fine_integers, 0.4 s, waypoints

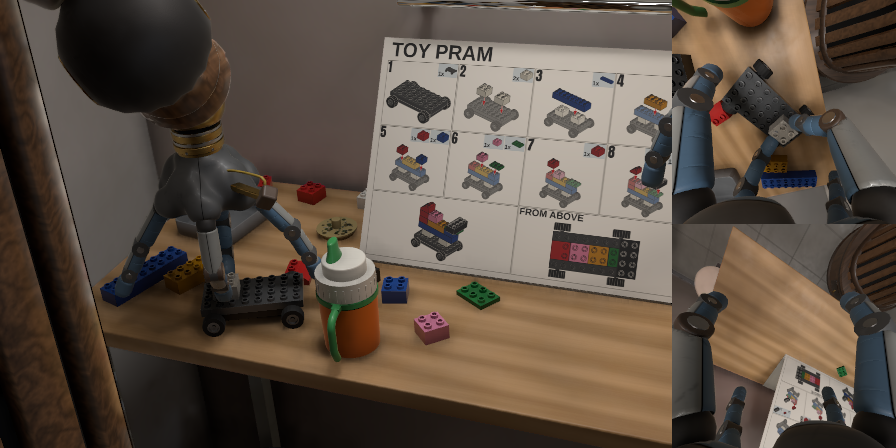R 604 -335 220, 0 0 -100, 0 100 0, 195, tips 0 -110 179, 109 0 179, 0 109 179, -109 0 179. L 408 240 56, -1 -1 -100, -76 -64 1, 29, tips 0 23 178, 116 0 177, 0 -25 178, -127 0 172. Base. Camera -314 -594 716, 66 58 -48, 62 -78 -10
60365,-33546,22006,-4,-31392,-40,19540,0,-10960,17892,10938,2,17899,1,10940,17898,-10937,2,17900,40816,24045,5564,28371,-13192,-11,2897,0,2310,17849,11551,4,17718,32,-2547,17844,-12688,1,17231,0,0,0

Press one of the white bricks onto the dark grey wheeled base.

60313,-33570,22030,-4,-31398,-56,19540,0,-10956,17894,10935,2,17900,1,10936,17900,-10935,2,17900,40918,24137,6419,28378,-13193,-5,4620,0,3239,17835,13251,4,16818,32,-3460,17883,-13660,1,16502,0,2,-2
